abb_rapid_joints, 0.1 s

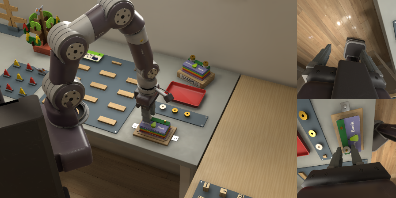R joints 79 14 45 108 1 13 -125, 116 -474 56, 0 0 -100, -71 71 0, 29. L joints 7 34 14 103 0 30 -7, 451 236 100, 0 0 -100, 0 -100 0, 94. Torso joints 731. Base. Camera -987 -96 1235, 69 -24 -69, -35 -94 -3
T_ROB_R: MoveAbsJ [79.2,14.3,44.6,107.7,0.8,13.3,-125.1], vmax, fine, tool0;
T_ROB_R: g_MoveTo 29.3;
T_ROB_L: MoveAbsJ [6.9,34.0,13.6,102.8,-0.1,29.6,-6.9], vmax, fine, tool0;
T_ROB_L: g_MoveTo 94.0;
Set_torso [730.9];
Set_base [0.0,0.0,0.0];

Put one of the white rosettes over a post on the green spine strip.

T_ROB_R: MoveAbsJ [79.2,14.3,44.5,107.7,0.8,13.3,-125.2], vmax, fine, tool0;
T_ROB_R: g_MoveTo 45.2;
Set_base [0.0,0.1,0.0];
